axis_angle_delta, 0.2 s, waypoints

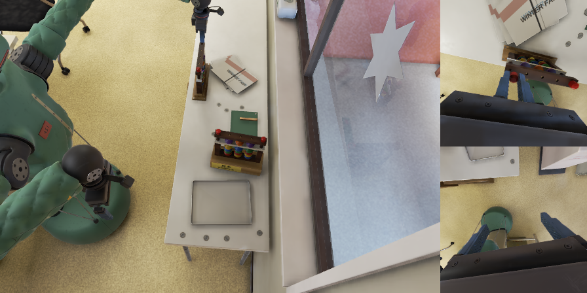R 470 -402 385, 0 0 -100, 0 -100 0, 110. L 788 424 219, 0 0 -100, -16 -99 0, 18. Base. Camera 731 -736 1221, 7 49 -87, 99 -10 3

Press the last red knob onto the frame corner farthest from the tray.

right position: 0.0 0.0 0.0; rotation: 0.39 0.92 -0.03 0.1
left position: -0.2 0.9 -1.0; rotation: 0.98 -0.09 0.19 0.2; gripper: 0.0
